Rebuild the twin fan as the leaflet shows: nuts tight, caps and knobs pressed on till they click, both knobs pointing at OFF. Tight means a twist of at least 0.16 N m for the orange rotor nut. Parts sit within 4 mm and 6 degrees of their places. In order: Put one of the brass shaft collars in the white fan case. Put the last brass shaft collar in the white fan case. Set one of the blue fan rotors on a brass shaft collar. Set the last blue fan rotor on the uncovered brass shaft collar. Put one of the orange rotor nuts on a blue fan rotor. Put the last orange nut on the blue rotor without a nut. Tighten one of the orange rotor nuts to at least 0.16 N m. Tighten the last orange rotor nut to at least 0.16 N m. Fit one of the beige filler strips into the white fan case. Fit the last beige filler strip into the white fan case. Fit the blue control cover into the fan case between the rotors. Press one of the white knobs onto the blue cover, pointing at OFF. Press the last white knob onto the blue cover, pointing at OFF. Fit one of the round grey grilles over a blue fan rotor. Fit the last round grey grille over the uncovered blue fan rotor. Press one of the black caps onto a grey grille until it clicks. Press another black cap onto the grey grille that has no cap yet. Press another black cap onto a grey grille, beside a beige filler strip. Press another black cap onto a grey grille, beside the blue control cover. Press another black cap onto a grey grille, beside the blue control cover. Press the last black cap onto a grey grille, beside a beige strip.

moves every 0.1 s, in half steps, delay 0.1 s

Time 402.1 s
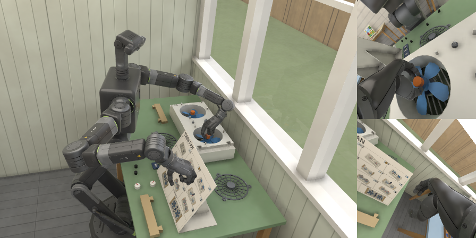C532 R508708478500600500597500523047t515516624i524577626m506577625r490540566l478539559e414684483 L560771645501600500587499549031t514476624i524430626m506431625r490457556l478459551e520707689

L498496501500384500500t501502500r500501505l500501504
L500496500497384499500r500501503e445502607
L500498500497386499500r500503504l501500502
L497496499497394499500
L497498499497400499500r500501503l500500502
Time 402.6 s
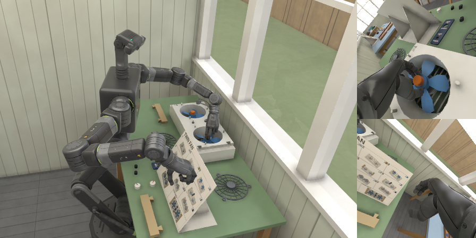C532 R508708478500600500597500523047t515516624i524577626m506577625r490540566l478539559e413684483 L560771645500600502509498600037t515479624i524427626m506427625r490460563l479460556e509708715

L499496498497410497500l500500502e469474550
L500498500497420499500r500500502
L497498499497426499500r500500501e482500520
L497498499498422501500l500500501e477540512
L500498500500420500500e474572500
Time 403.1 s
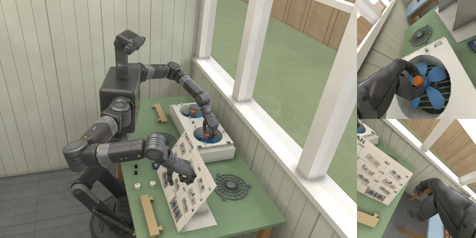C532 R508708478500600500597500523047t515516624i524577626m506577625r490540566l478539559e413684483 L559771644500600501441499581037t515479624i524427626m506427625r490460566l478460559e502704726

L503500503500412500500e480582482
L503500503499400498500
L503498501501390497500l501501500
L503498501502384499500
L501498502502398499500
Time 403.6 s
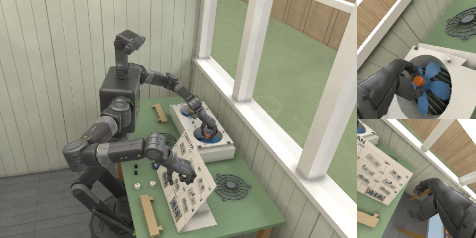C532 R508708478500600500597500523047t515516624i524577626m506577625r490540566l478539559e413684483 L560771645500600500401500511037t515479624i524427626m506427625r490460566l479461559e499721721

L501500502502438499500
hold
L500500504501496502500
L499500503
Lt500499500i500502500m500501500
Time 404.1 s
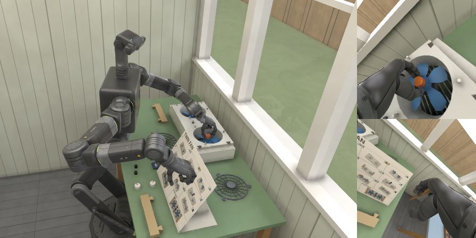C532 R508708478500600500597500523047t515516624i524577626m506577625r490540566l478539559e413684483 L560771645500600500403500474037t515479624i524427626m506427625r490460566l479461559e503727711

Lt500495500i500506500m500505500
L501500502500498500500i500506500
L501500502t500496500i500506500m500505500
L501500502500500500500t500496500i500504500m500504500
Lt501492499i499505499m500503499
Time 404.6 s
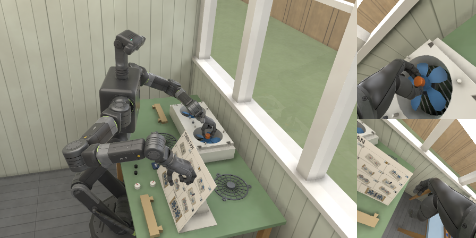C532 R508708478500600500597500523047t515516624i524577626m506577625r490540566l478539559e413684483 L560771645500600500404500473027t515475624i524433626m506433625r490460566l479461559e503727711

L501500502500502500500t502482495i499509497m500507497r500499498l500500498
L501500502500532500500t502476492i498512496m500509496r500500497
L501500502500574500500t502481494i499510497m500506498r500500497l501500497e480468556
L501498502500604500500i499512497m500507498r500500497
L499498503498614501500t502483495r500500497l501499497
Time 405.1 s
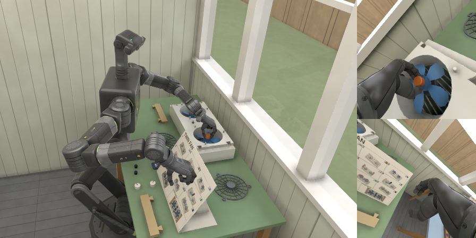C532 R508708478500600500597500523047t515516624i524577626m506577625r490540566l478539559e413684483 L560771645500600501400500504022t515472624i524434626m506435624r490460563l479461557e501725716

L498500501498608501500t502484496i498511497m500506498r500500497e490444548
L498500501498598501500t502486496i498510497r500500497l500500498e509426531
L498500501499590503500t502487497r500500497l500500498e523416514
L499500503499584503500t502488497i499509498m500505499r499499498e527434497
L499500503498578501500t502489497l500499498
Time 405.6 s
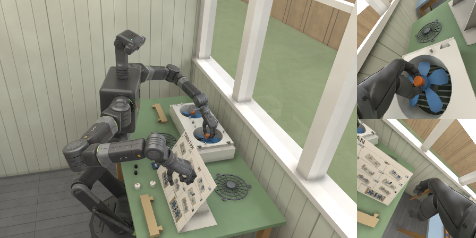C532 R508708478500600500597500523047t515516624i524577626m506577625r490540566l478539559e413684483 L560771644500600501438499579023t515472624i524434626m506435625r491460558l479460553e501709726

L497500503498578501500m500504499r499499499
L497500503498586501500r500499499l500499499
L497500503500594500500t501491498i499508498m500503499r500499499
L497500503500602500500r500499499l500499499
L497500503501608502500r500498499e551504416
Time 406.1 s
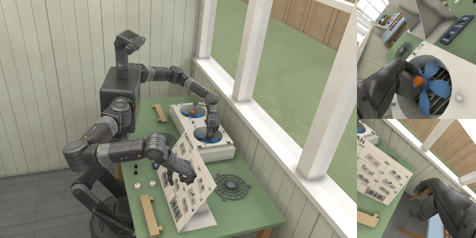C532 R508708478500600500597500523047t515516624i524577626m506577625r490540566l478539559e413684483 L560771644501600500506500600023t515472624i524433626m506435625r490459557l478459551e506708719

L497500503501614502500
L497500503502614499500
L498500505502616499500t503492498
L498500505502614499500t503494499i499506498m500502499l500500501e537482387
L498498505503582501500m500503499r500500501
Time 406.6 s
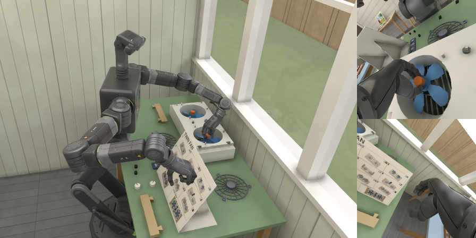C532 R508708477500600500597500523047t515516624i524577626m506577625r490540566l478539559e413684483 L560771644501600499586500552023t514473624i524434626m506435625r490457556l478458551e518708695

L499498507502540499500t503491498i499507498
Lt502488497i499508498m500504499
L499498507500502500500t503486497i499509498m500505499r499500499
hold
Ll500500499
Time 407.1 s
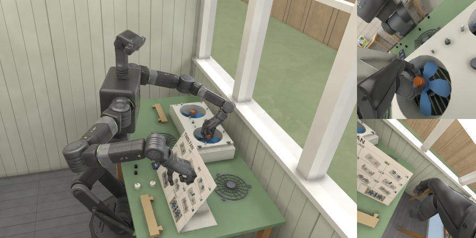C532 R508708478500600500597500523047t515516624i524577626m506577625r490540566l478539559e413684483 L560771644500600499597500526023t514473624i524434625m506435625r490457557l478458551e521706685

Lt503491498i499505499m500503499
Lt501498500i500501500m500501500l501500500
Lt500501500i500499500m500499500l500500501
Lt500501500i500499500m500498500r500500501
L500500504502484499500t500502500i500498500m500498500
L501500502501446497500t500502500i500497500m500498500
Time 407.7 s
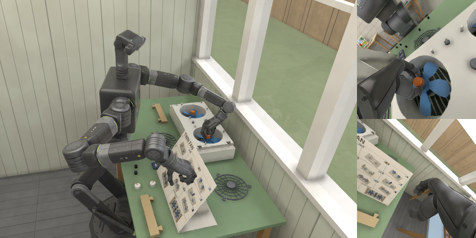C532 R508708478500600500597500523047t515516624i524577626m506577625r490540566l478539559e413684483 L560771644500600500597500526026t513475625i524433626m506434626r489457556l478458551e521706685

L501500502499408498500t501505500i500494500m500494500r500500502l501500501e476510588
L499498503497388499500t501504500r500500503l501502504
L499496503497386499500t501502500m500497500r501502506l501501504
L498498501497384499500t501500500l500501502e448506609
L499496498497386499500r500500503l501501503
